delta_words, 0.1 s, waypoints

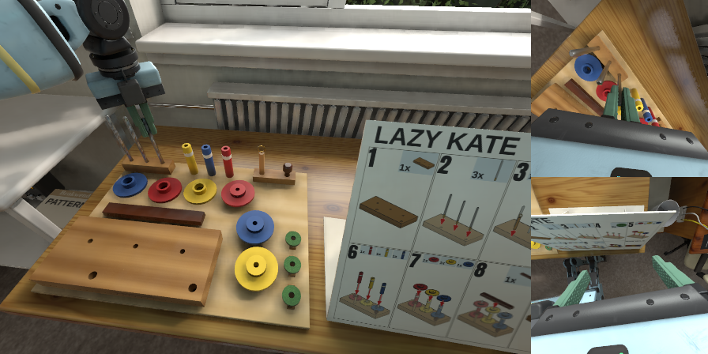R 409 66 99, 0 100 0, 100 0 5, 110. L -252 277 407, 0 100 1, 84 0 55, 7. Base. Head -3 46. Camera 409, 0 72 69, 100 0 0

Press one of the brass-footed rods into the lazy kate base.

R right 0 L up 2 tipnear 1 close 7 B500500500
